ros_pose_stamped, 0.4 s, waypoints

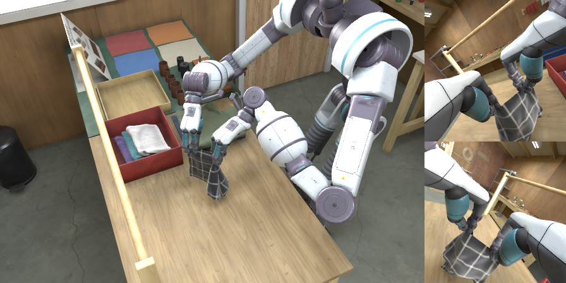R 628 38 198, 11 28 -95, 58 76 29, 0, tips 21 46 154, 28 63 155, 6 63 153. L 559 112 198, 29 6 -96, -84 -46 -28, 0, tips 12 -58 150, 27 -65 155, 5 -70 155. Base. Camera 868 1005 1221, -22 -67 -71, -94 35 -4
right_pose: {position: {x: 0.6276, y: 0.0380, z: 0.1982}, orientation: {x: 0.312, y: 0.938, z: 0.150, w: 0.009}}
right_gripper: {position: 0.0000}
right_thumb: {thumb_x: 0.0207, thumb_y: 0.0462, thumb_z: 0.1539}
right_index: {index_x: 0.0275, index_y: 0.0630, index_z: 0.1549}
right_middle: {middle_x: 0.0056, middle_y: 0.0634, middle_z: 0.1527}
left_pose: {position: {x: 0.5594, y: 0.1124, z: 0.1983}, orientation: {x: -0.848, y: 0.510, z: -0.107, w: 0.101}}
left_gripper: {position: 0.0000}
left_thumb: {thumb_x: 0.0121, thumb_y: -0.0585, thumb_z: 0.1497}
left_index: {index_x: 0.0268, index_y: -0.0654, index_z: 0.1553}
left_middle: {middle_x: 0.0055, middle_y: -0.0697, middle_z: 0.1550}
base: {forward: 0.0000, left: 0.0000, turn_left: 0.000}

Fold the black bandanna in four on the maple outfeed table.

right_pose: {position: {x: 0.6291, y: 0.0368, z: 0.1980}, orientation: {x: 0.312, y: 0.938, z: 0.149, w: 0.011}}
right_thumb: {thumb_x: 0.0245, thumb_y: 0.0754, thumb_z: 0.1421}
right_index: {index_x: 0.0288, index_y: 0.0430, index_z: 0.1463}
right_middle: {middle_x: 0.0061, middle_y: 0.0587, middle_z: 0.1502}
left_pose: {position: {x: 0.5587, y: 0.1137, z: 0.1977}, orientation: {x: -0.848, y: 0.510, z: -0.105, w: 0.101}}
left_thumb: {thumb_x: 0.0239, thumb_y: -0.0758, thumb_z: 0.1429}
left_index: {index_x: 0.0290, index_y: -0.0444, index_z: 0.1463}
left_middle: {middle_x: 0.0068, middle_y: -0.0587, middle_z: 0.1502}
